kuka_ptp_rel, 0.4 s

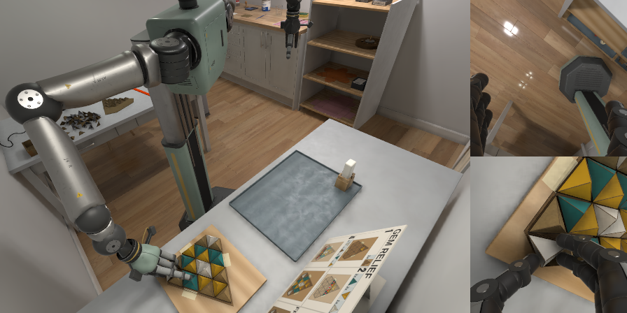R joints 80 126 -132 96 -24 17 48, 127 -644 894, 37 10 -92, 90 21 38, 18, tips 0 -19 145, 23 17 147, 0 17 147, -23 84 143. L joints -1 123 2 128 -69 25 -136, 366 422 1194, 0 0 -100, 0 -100 0, 126, tips 0 76 145, 23 -74 147, 0 -74 147, -23 -74 147. Torso joints 874. Base. Camera 465 -870 1653, -24 69 -68, 96 26 -7

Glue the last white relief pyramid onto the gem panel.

R: PTP_REL {A1 -0.39, A2 0.19, A3 0.53, A4 0.21, A5 -0.19, A6 0.10, A7 0.02}
R: GRIP(24.2)
R: SET_thumb({thumb_x 0.0, thumb_y -2.2, thumb_z 0.0})
R: SET_index({index_x 0.0, index_y 1.2, index_z 0.0})
R: SET_middle({middle_x 0.0, middle_y 3.2, middle_z -0.1})
R: SET_ring({ring_x 0.0, ring_y 15.7, ring_z -10.6})
